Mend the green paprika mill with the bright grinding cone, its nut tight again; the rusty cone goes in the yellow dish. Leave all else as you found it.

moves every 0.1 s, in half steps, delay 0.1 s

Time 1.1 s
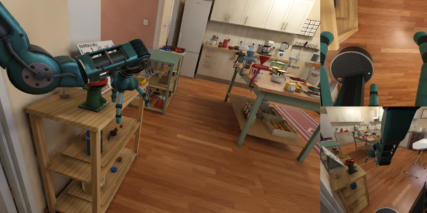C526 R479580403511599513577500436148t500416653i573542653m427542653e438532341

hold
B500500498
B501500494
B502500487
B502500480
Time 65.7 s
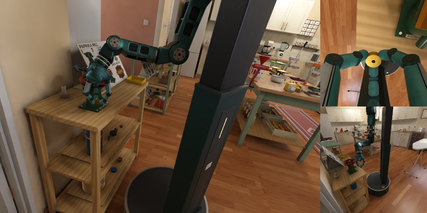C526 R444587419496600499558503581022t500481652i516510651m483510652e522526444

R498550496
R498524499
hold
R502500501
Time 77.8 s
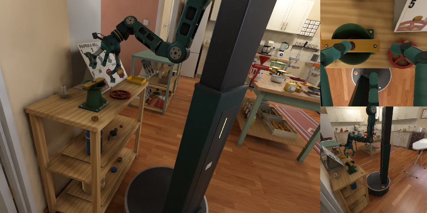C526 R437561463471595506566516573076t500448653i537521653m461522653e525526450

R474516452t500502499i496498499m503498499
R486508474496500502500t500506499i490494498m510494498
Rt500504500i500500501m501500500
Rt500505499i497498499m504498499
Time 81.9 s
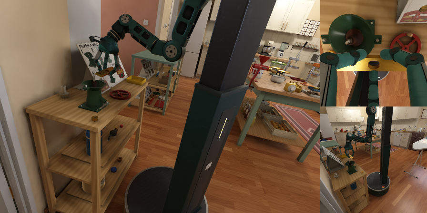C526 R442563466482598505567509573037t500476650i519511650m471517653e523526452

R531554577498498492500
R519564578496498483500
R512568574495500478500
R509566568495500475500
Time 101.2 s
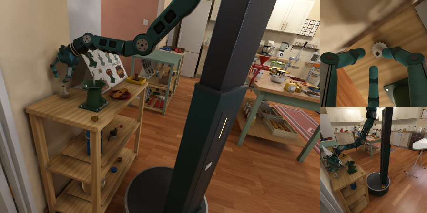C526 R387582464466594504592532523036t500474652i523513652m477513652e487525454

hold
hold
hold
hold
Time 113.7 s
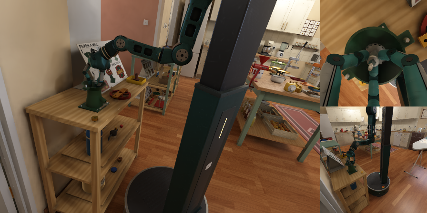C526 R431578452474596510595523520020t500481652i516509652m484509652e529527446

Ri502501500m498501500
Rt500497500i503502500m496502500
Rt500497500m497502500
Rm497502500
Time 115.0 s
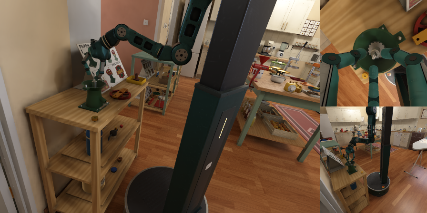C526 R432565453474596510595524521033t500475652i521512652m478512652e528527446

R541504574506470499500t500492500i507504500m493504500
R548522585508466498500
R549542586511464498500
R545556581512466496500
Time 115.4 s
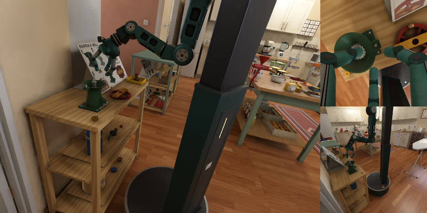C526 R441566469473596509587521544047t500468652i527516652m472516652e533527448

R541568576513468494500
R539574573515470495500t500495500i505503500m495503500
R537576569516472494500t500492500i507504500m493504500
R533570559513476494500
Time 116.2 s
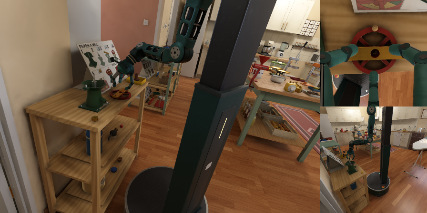C526 R455591494474596514567507574064t500460652i535520652m465520652e529526453

hold
hold
R498504503497502493500
R494510506491502485500
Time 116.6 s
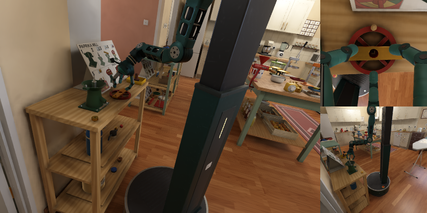C526 R455592494475596515567506574065t500459652i535520652m465520652e528526454

R488516507486502477500
R488522507482502472500
R488526507483502475500
R492528505487500480500
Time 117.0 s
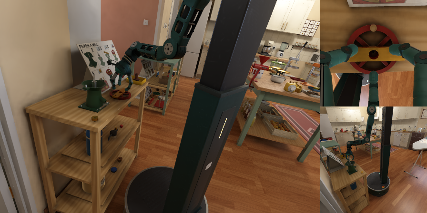C526 R454596495493600504568502573065t500459652i535520652m465520652e516523464

R496532502493500488500
R499532502
R501522498
hold
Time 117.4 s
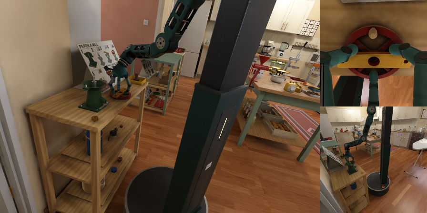C526 R453602496500600500569500573065t500459652i535520652m465520652e511520468

R500500500
hold
hold
hold
Rt500505500i496497500m505497500
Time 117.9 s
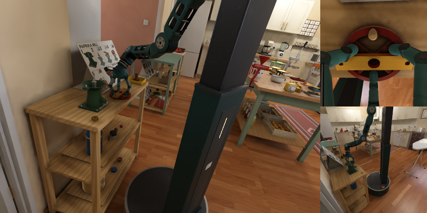C526 R453603496500600500569500573064t500459652i535520652m465520652e511520468

Rt500511500i491495500m510494500
Rt500511500i490494500m510494500
Rt500510500i490495500m509495500
Rt500502499i496498499m505497498
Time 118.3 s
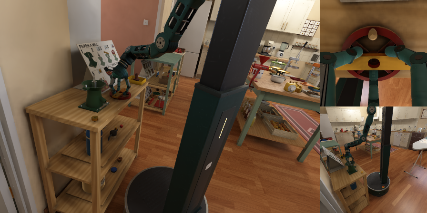C526 R453603496499600500569500573047t500469652i527516652m472516653e511520468

Rt500506497i491495496m512493495
Rt500511495i485492493m519489491
hold
Rt500512496i485491494m519489492
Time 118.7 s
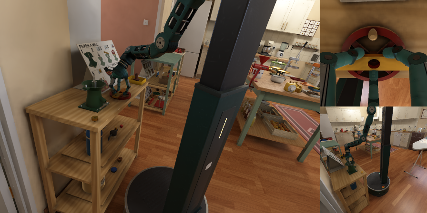C526 R453603496500600500569500573041t500473651i523513651m473516652e511520468

Ri486492494
hold
hold
R500476500
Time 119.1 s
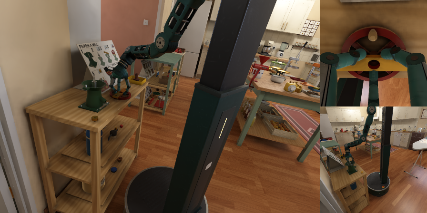C526 R453603496500600500569500573038t500476650i521512650m471516653e511520468

R499450497
R497428486502500504500
R498416470503500509500
R496412455505500515500
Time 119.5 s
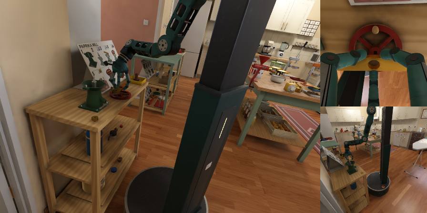C526 R453592494497600501569501573036t500477650i519511650m471517653e515522465

R493412444505500518500
R491414440504500519500
R487416439504500519500
R478422434503500514500
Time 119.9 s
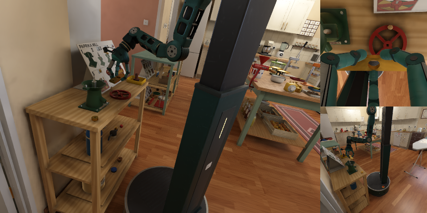C526 R451573482484599505568507573036t500477650i519511650m471517653e524526455

R469430430
R454448428498500496500
R439466425496500488500
R429486429494500480500
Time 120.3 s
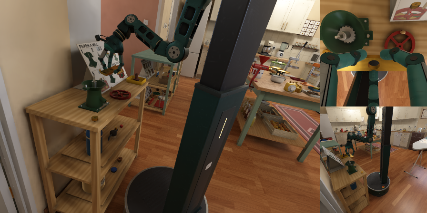C526 R443560466482598505568508573036t500477650i519511650m471517653e524526452

R428500435492500476500
R443510452492500478500
R462516466494500487500
R484524485
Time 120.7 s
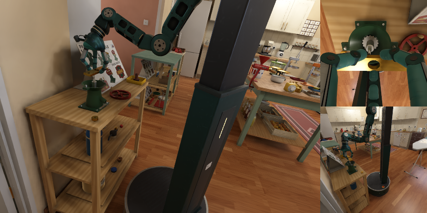C526 R429562454499600501569500573036t500477650i519511650m471517653e506521453

R498532496498500499500
R502534501
R502530501
R502516501
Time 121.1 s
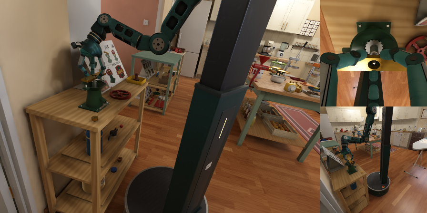C526 R428570453500600500569500572036t500477650i519511650m471517653e504521452

R500504500
hold
hold
R502498501
R501500503498500496500
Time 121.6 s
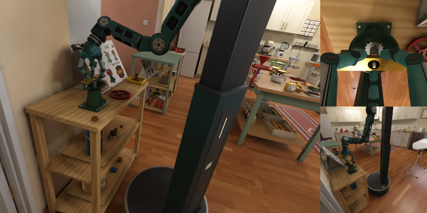C526 R428570453500600500569500572036t500477650i519511650m471517653e505521452

R499500502497500491500
R497502501
R497506501
R500508500
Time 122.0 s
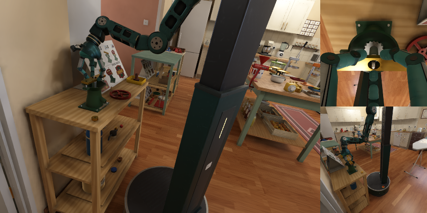C526 R428571453504600498569498572036t500477650i519511650m471517653e502520453

R502506501
R503506499
R503508499
R500508500
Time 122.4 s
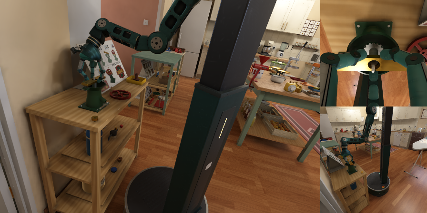C526 R428573453504600498569498572036t500477650i519511650m471517653e502520453

R500510500
R500508500
R503506499
hold
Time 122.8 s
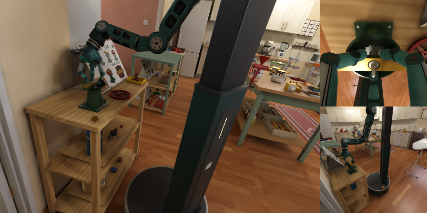C526 R428576453504600498569498572036t500477650i519511650m471517653e502520453

hold
R500502500t500504498i492496496m519489492
Rt500496501i501501500m510494496
Rt500487503i511507503m499500499
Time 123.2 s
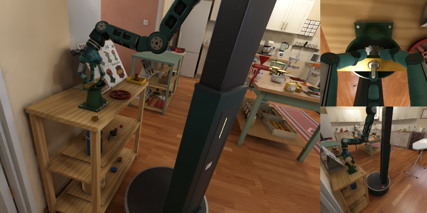C526 R428576453504600498569498573036t500478650i519511650m471517653e502520453

Rt500484503i515508503m496503500
R500502500t500486502i515508503m495503500
Rt500494500i508505501
Ri502501500m498501500
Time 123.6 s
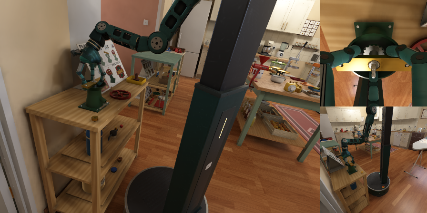C526 R428576453504600498569498572061t500461653i534519653m467519653e502520453

hold
hold
R502478501
R500456500
R500444500
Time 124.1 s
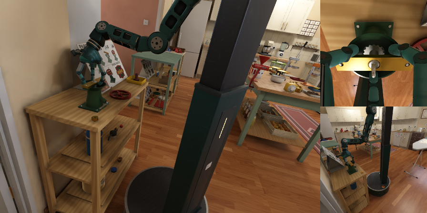C526 R428575453504600498569499572063t500460652i534520653m466520653e502520453

R503442502t500497500i502501500m498501500
R514448516501500506500t500493500i506504500m494504500
R524458532505500515500t500493500
R541468550507500523500
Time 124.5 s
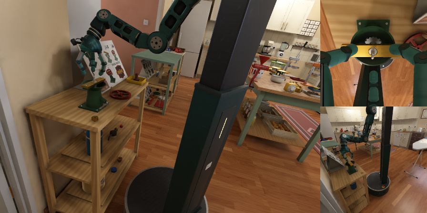C526 R429563454502600499569500572068t500457652i536521653m464521653e503520454

R554478563509500527500
R562496571510502528500
R562514573510502525500
R557536570510500518500
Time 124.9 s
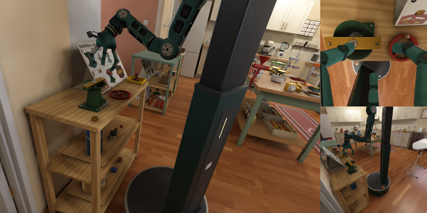C526 R439558467482598505568509572077t500453652i540523653m460523653e519525453

R551554566510500511500
R545568560508502503500
R541572555507502500500t500497500i503502500m497501500
R540574549506502499500t500492500i507504500m493504500
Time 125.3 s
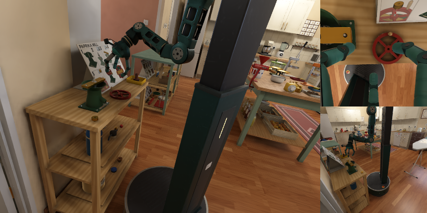C526 R451570483473596511568510573077t500453652i540523653m460523653e532527450

R536570544505502496500t500498500i502501500m498501500
R528556534505500496500t500495500i505503500m495503500
R519538526t500491500i508505500m492505500
R510520514t500485500i513507500m487507500
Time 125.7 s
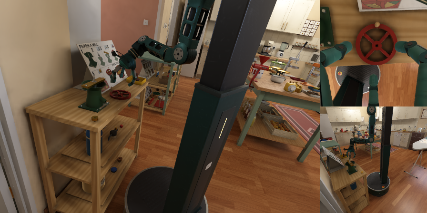C526 R458583491475596514568507573087t500448652i545526653m455526653e532527450

Rt500483500i515509500m485509500
Rt500483500i516509500m484509500
Rt500486500i516509499m484509499
Rt500487500i511507499m489507499
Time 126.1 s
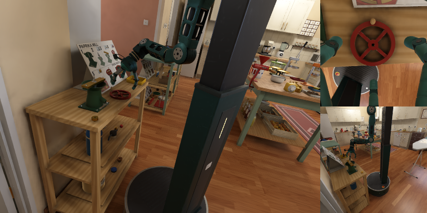C526 R459585493475596515568507573126t500428653i562536653m438536653e532527450

hold
R499502502499500497500
R495506504495500490500
R488512507490500482500
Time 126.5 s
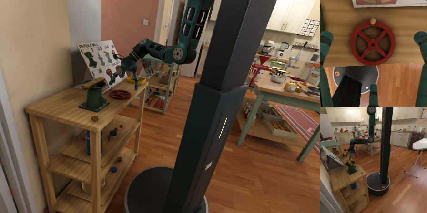C526 R459586493476596515569506573148t500415653i573542652m427542652e532527451

R482518510487498475500t500501500
R481524511484498473500
R484528511485498476500
R490530505489498484500
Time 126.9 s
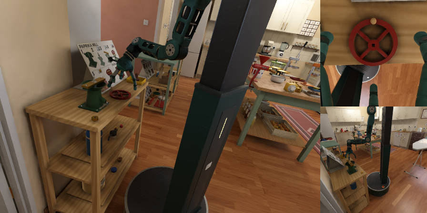C526 R456590494492600506569502573148t500416653i573542652m427542652e522525460

R494534501497500491500
R500540500499500497500
R500542500
R500540500
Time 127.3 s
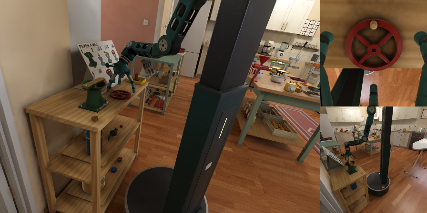C526 R455597495501600501568499573148t500416653i573542652m427542652e515522465

R500538500
R499530502
R500514500
hold
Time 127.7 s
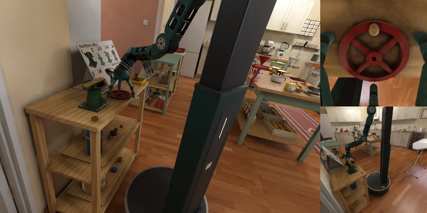C526 R455606495500600500568500573148t500416653i573542652m427542652e512521468

hold
hold
Rt500505500i495497500m505497500
Rt500510500i490494500m510494500
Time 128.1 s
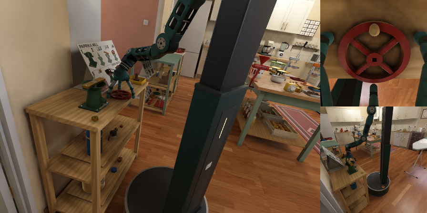C526 R455606495500600501568500573148t500416653i573542652m427542652e512521467

Rt500511500i489494500m510494500
Rt500509500i490494500m510494500
Rt500506500i496497500m504498500
Rt500505499i501501500m499500500
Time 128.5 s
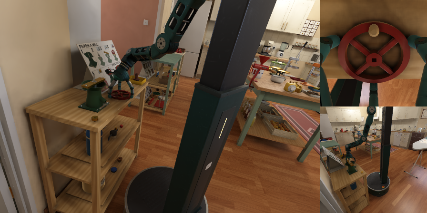C526 R455606495500600501568500573126t500429653i562536652m439536652e512521467

Rt500501502i488493502m511494502
Rt500511503i474485501m526485501
Rt500522503i461478498m538478498
hold
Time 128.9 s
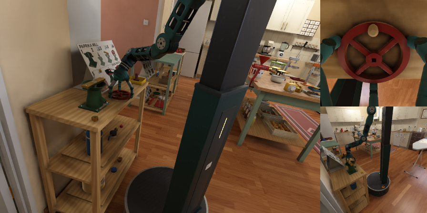C526 R455606495500600501568500573123t500430654i560535653m440535653e512521467

Rt500522501
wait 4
R499502502
hold
hold
R499480502
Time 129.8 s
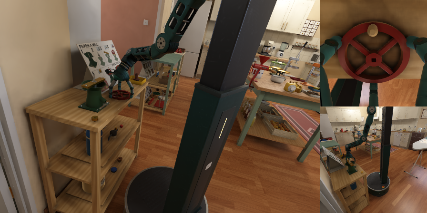C526 R455606495500600500568500573122t500431654i560535653m440535653e512521468

R498454499
R495428492502500504500
R494414484503500509500
R490408475505502515500
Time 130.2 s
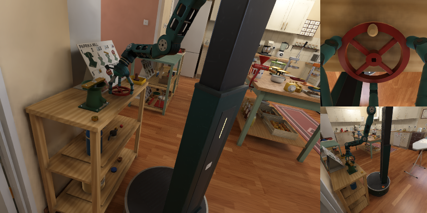C526 R454594494498600501568500573122t500431654i560535653m440535653e517523462

R484404469507502519500
R481404464507500519500
R478406460508500517500
R472416451506500513500
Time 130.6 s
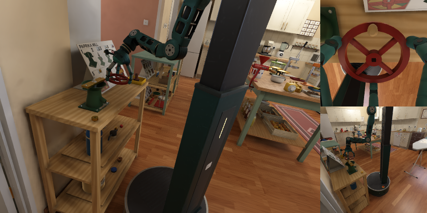C526 R451574487485599507568506573122t500431654i560535653m440535653e524526455

R467426441
R458446428498502499500
R451466421495502490500
R448484414492500483500
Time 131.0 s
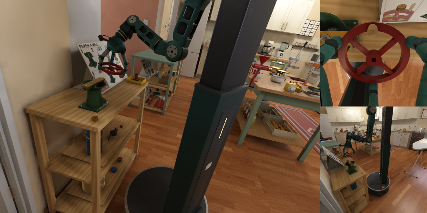C526 R444561475481598509569507572122t500431654i560535653m440535653e522526453

R446496413491500480500
R453504425490502482500
R463506438493502486500t500520500i463480497m537480497
R479516463495500490500i463480497m537480497
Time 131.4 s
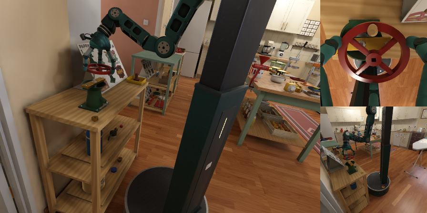C526 R432560456497600502570501571122t500431654i560535653m440535653e507522452

R492522483i462480497m537480497
R499516494i462480497m537480497
Ri462480497m537480497
Ri462480497m537480497
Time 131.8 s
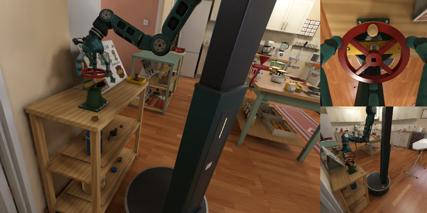C526 R431564452500600501570499572122t500431654i560535653m440535653e506521452

Ri462480497m537480497
Ri462480497m537480497
Ri462480497m537480497
Ri462480497m537480497
Ri462480497m537480497
R499498502i462480497m537480497
Ri462480497m538480497
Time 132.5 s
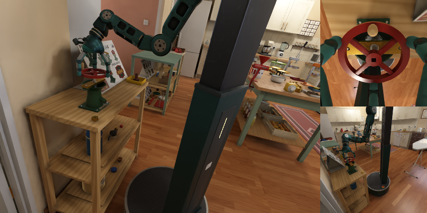C526 R431564452500600501570500572122t500431654i560535653m440535653e506521452

R500498500i462480497m538480497
Ri462480497m538480497
R503500499i462480497m538480497
R503504499t500520501i462480497m538480497
R502508501i462480497m538480497
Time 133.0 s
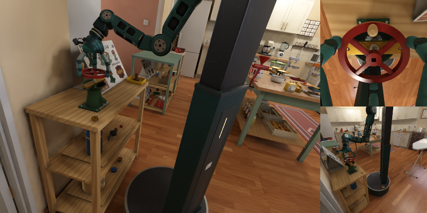C526 R431564452500600501570500572122t500431654i560535653m440535653e506521452

R500508500i462480497m538480497
R500508500i462480497m538480497
R500510500i462480497m538480497
R500510500i462480497m538480497
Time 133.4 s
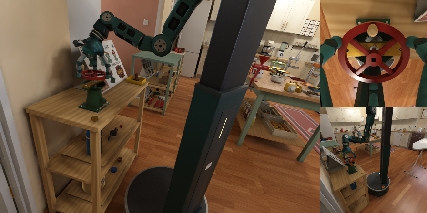C526 R431566452500600501570500572122t500431654i560535653m440535653e506521452

R500508500i462480497m538480497
R500508500i462480497m538480497
R503508499i462480497m538480497
R503508499i462480497m538480497
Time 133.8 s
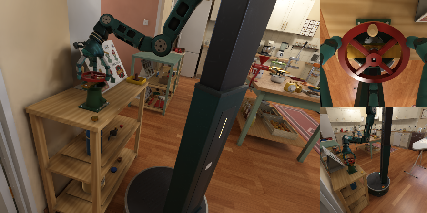C526 R431568452500600501570500572122t500431654i560535653m440535653e507522452

R500508500i462481497m538480497
R500510500i462481497m538480497
R500510500i462481497m538480497
R500508500i462481497m538480497
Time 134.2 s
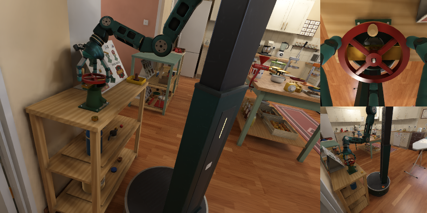C526 R431571452500600501570500572122t500431654i560535653m440535653e507522452

R500508500i462481497m538480497
R502506501i462481497m538480497
Ri462481497m538480497
Ri462481497m538480497
